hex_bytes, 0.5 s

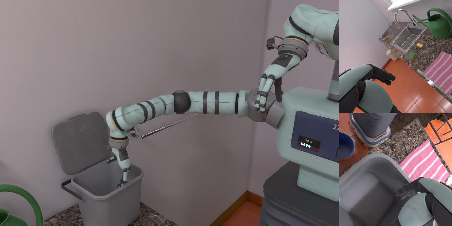R -190 523 826, -51 80 31, 55 59 -60, 79, tips 13 -8 104, 18 82 106, 4 85 105. L 239 197 615, 0 100 0, 72 0 70, 81, tips 13 10 103, 18 -89 104, 3 -89 105. Camera 1635, 0 34 94, 100 0 0

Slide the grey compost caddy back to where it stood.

7FA80C7FB80080080004E8008008008008008008008048057FF7FC801800800800000800800800800800800800800800
